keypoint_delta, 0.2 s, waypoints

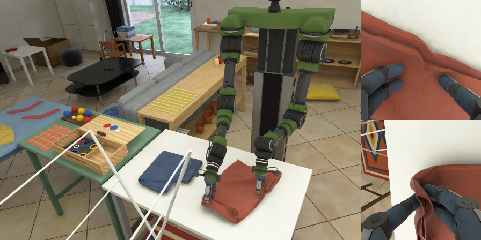R 38 1003 897, -18 88 -43, 34 47 82, 0, tips 0 -5 145, 12 10 148, -12 11 148. L 306 1044 995, 0 100 0, -38 0 -92, 48, tips 0 33 145, 12 -32 146, -12 -32 147. Base. Camera 1852, -5 52 85, 100 9 0

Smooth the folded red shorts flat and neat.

R499500500502500500501500500t500531480i500473485m500474486 L501505501500500502497501494t500500500i500501500m500500500 B501500500
